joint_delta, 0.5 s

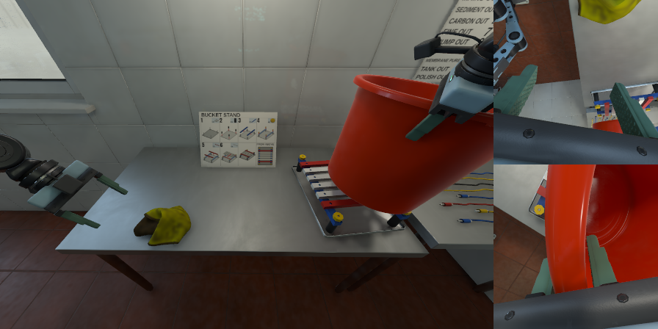R joints 149 61 -99 102 -84 97 -11, 502 -369 443, 32 -7 -95, 72 -63 29, 26. L joints 58 69 -23 103 109 -93 -83, 437 359 255, 0 -57 -82, 94 -29 20, 84. Torso joints 442. Base. Head 0 40. Camera 180 0 614, 77 0 -64, 0 -100 0

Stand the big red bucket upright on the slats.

R470550519498470430272474 L498502501501501501499500 B500500500
